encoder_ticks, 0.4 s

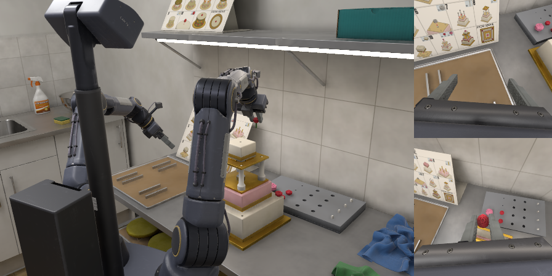R joints -44 32 -35 69 -12 49 15, 638 -109 366, 65 2 -76, 3 -100 0, 22. L joints 10 39 -10 62 27 55 -74, 671 311 205, 49 -42 -77, -65 -76 0, 100. Torso joints 532. Base. Camera -573 -590 749, 82 47 -33, 48 -87 -3
1543,2407,1650,2839,1912,2606,2219,22,2164,2494,1930,2752,2357,2679,1207,100,532,0,0,2048

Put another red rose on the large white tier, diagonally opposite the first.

1304,2387,1549,2939,1794,2669,2499,18,2164,2494,1930,2752,2357,2678,1207,100,532,0,0,2048
